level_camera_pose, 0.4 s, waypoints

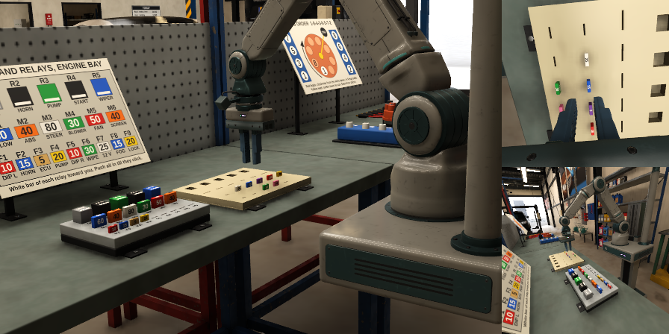R -10 305 1461, 1 100 0, -79 1 61, 20. Base. Camera 1247, -1 22 98, 100 4 0
R498576615501600500421501561020 B500500500

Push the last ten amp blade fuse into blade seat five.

R507582630501600500421501561020
